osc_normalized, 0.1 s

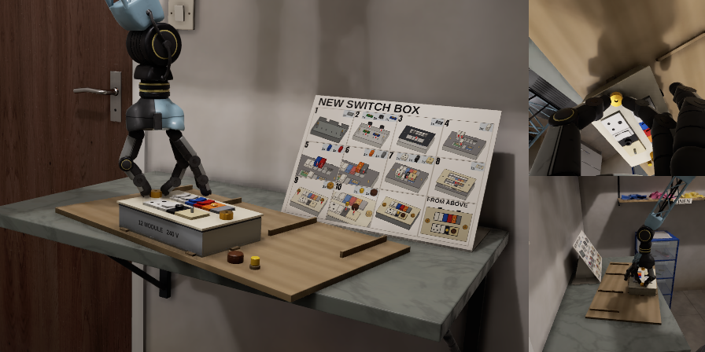R 636 -194 91, 2 -2 -100, 69 -73 3, 17, tips 0 -22 175, 30 95 176, 0 18 177, -30 95 177. Camera -355 -970 374, 86 46 -20, 48 -88 4

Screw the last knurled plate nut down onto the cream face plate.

[0.000, 0.000, 0.000, 0.000, 0.000, 0.009, 0.95, 0.000, -0.038, 0.006, 0.000, 0.006, -0.012, 0.000, 0.037, 0.013, 0.000, 0.000, 0.000]
